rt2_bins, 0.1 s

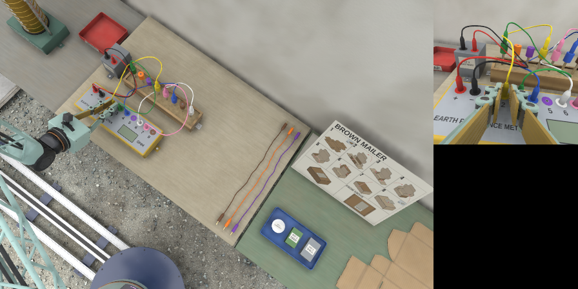R 618 534 89, 88 0 -48, 0 -100 0, 17. Camera 419 0 1282, 26 8 -96, 58 -81 9

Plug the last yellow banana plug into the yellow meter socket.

0 128 128 128 128 128 128 217
